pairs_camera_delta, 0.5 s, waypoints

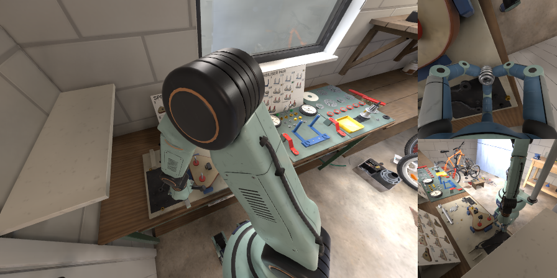R -113 271 657, 0 64 77, -54 65 -53, 25, tips 0 -22 132, 17 9 132, -18 10 133. Base. Head -22 51. Camera 709, 0 -63 -77

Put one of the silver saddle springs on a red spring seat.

position x=+18 y=-51 z=-35 rotation rx=-0.1 ry=-0.1 rz=+0.2 grip=-15 thumb thumb_x=+0 thumb_y=+3 thumb_z=-2 index index_x=-4 index_y=-2 index_z=-2 middle middle_x=+5 middle_y=-3 middle_z=-3 | base forward=+0 left=+1 turn_left=+0.0 | head pan=+0.1 tilt=+0.0
